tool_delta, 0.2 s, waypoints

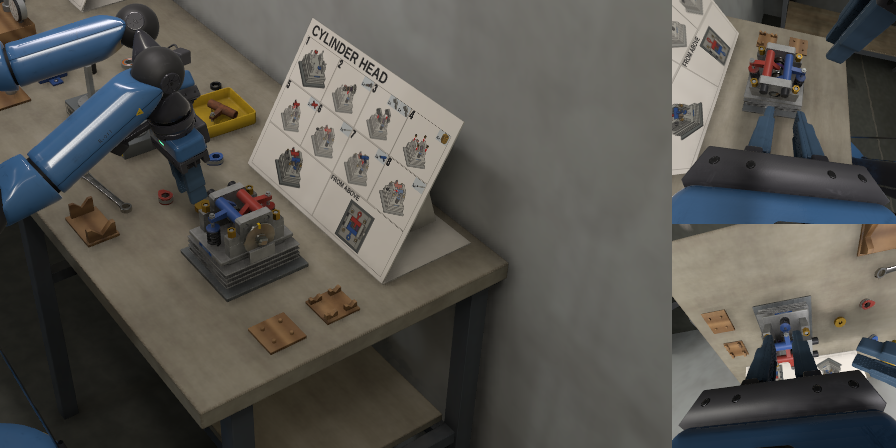R -218 1032 1412, 13 99 10, -58 -1 82, 26. L -237 1052 1553, 40 71 -58, -82 0 -57, 29. Base. Camera 2076, 0 61 79, 100 -1 0

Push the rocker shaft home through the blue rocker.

done
